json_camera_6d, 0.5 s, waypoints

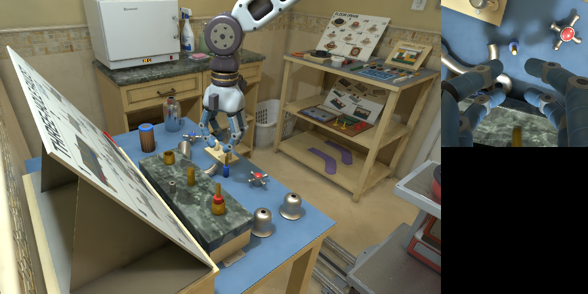R 7 -14 687, -2 85 52, 84 29 -46, 22, tips 18 -19 147, 18 19 147, -18 19 147, -18 -19 147. Base. Camera 467, 3 -85 -52
{"arm": {"position": [0.007, -0.014, 0.687], "rotation": [0.542, -0.431, 0.721, 0.840, 0.295, -0.456], "gripper": 0.022, "thumb": [0.018, -0.019, 0.147], "index": [0.018, 0.019, 0.147], "middle": [-0.018, 0.019, 0.147], "ring": [-0.018, -0.019, 0.147]}, "base": [0.000, 0.000, 0.000]}

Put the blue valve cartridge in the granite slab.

{"arm": {"position": [0.006, 0.037, 0.719], "rotation": [0.552, -0.427, 0.716, 0.833, 0.302, -0.463], "gripper": 0.021, "thumb": [0.018, -0.019, 0.147], "index": [0.018, 0.019, 0.147], "middle": [-0.018, 0.018, 0.147], "ring": [-0.018, -0.018, 0.147]}, "base": [0.000, 0.000, 0.000]}
